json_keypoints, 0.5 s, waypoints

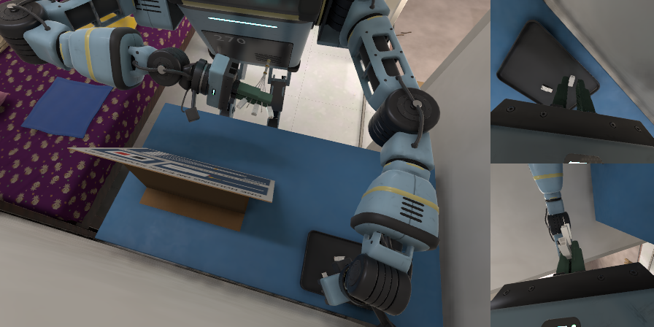R 386 95 280, 4 98 -20, -2 -20 -98, 1. L 695 330 54, 1 1 -100, 46 -89 0, 16. Base. Camera 738 126 699, -42 -9 -90, -21 98 0
{"right": {"points": [381.3, -22.1, 304.8, 386.6, 97.5, 290.8, 386.2, 93.2, 270.0]}, "left": {"points": [694.4, 329.1, 174.4, 703.6, 314.0, 54.3, 687.0, 346.0, 54.5]}, "base": [0.0, 0.0, 0.000]}

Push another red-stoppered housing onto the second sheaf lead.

{"right": {"points": [381.6, -22.2, 304.5, 386.1, 97.3, 290.1, 385.7, 93.2, 270.4]}, "left": {"points": [696.3, 327.7, 140.5, 705.4, 312.6, 20.4, 688.8, 344.6, 20.6]}, "base": [-0.7, 0.4, 0.000]}
